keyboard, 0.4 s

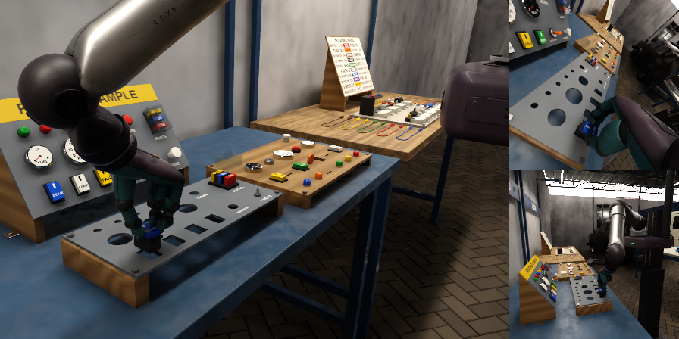R -145 274 516, 0 100 0, 58 0 82, 15, tips 15 32 124, 24 62 125, 7 62 125, -10 42 56, -22 42 51. Base. Camera 335, 1 33 94, 100 -4 0

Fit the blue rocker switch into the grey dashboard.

> w2 x15
